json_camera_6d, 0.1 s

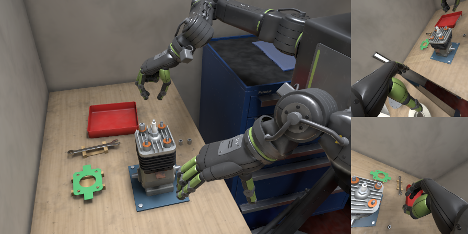R -64 -64 911, -8 82 57, -99 -13 4, 23, tips 16 28 124, 24 66 125, 6 66 125, -10 40 66, -21 39 60. L 76 131 561, 1 82 57, 96 16 -23, 96, tips 15 12 123, 21 -106 124, 4 -106 125, -13 -107 122, -28 -104 102. Base. Camera 706, 0 -82 -57
{"right": {"position": [-0.064, -0.064, 0.911], "rotation": [-0.112, 0.561, -0.820, -0.990, -0.133, 0.045], "gripper": 0.023, "thumb": [0.016, 0.028, 0.124], "index": [0.024, 0.066, 0.125], "middle": [0.006, 0.066, 0.125], "ring": [-0.010, 0.040, 0.066], "little": [-0.021, 0.039, 0.060]}, "left": {"position": [0.076, 0.131, 0.561], "rotation": [0.282, -0.552, 0.785, 0.959, 0.156, -0.235], "gripper": 0.096, "thumb": [0.015, 0.012, 0.123], "index": [0.021, -0.106, 0.124], "middle": [0.004, -0.106, 0.125], "ring": [-0.013, -0.107, 0.122], "little": [-0.028, -0.104, 0.102]}, "base": [0.000, 0.000, 0.000]}

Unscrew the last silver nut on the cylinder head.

{"right": {"position": [-0.069, -0.055, 0.890], "rotation": [-0.484, 0.506, -0.714, -0.873, -0.333, 0.356], "gripper": 0.023, "thumb": [0.016, 0.028, 0.124], "index": [0.024, 0.066, 0.125], "middle": [0.006, 0.066, 0.125], "ring": [-0.010, 0.040, 0.066], "little": [-0.021, 0.040, 0.059]}, "left": {"position": [0.076, 0.132, 0.560], "rotation": [0.282, -0.553, 0.784, 0.959, 0.157, -0.234], "gripper": 0.096, "thumb": [0.015, 0.012, 0.123], "index": [0.021, -0.106, 0.124], "middle": [0.004, -0.106, 0.125], "ring": [-0.013, -0.107, 0.122], "little": [-0.028, -0.104, 0.102]}, "base": [0.000, 0.000, 0.000]}
